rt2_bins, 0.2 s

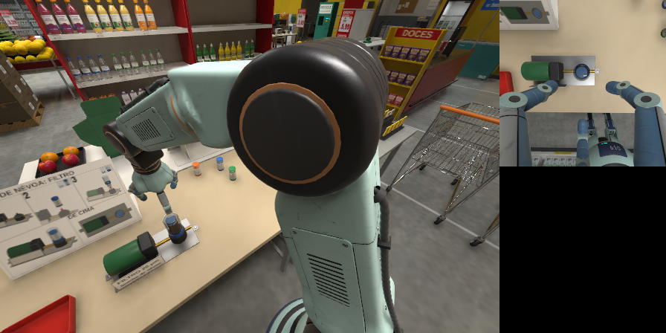R 485 158 289, 23 1 -97, -49 -86 -12, 81, tips 0 -50 147, 41 24 147, -41 24 147. Base. Camera 38 160 718, 61 -45 -65, -59 -81 0

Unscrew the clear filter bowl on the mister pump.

0 144 128 96 126 149 111 154 128 134 127 114 120 125 142 120 125 128 128 128
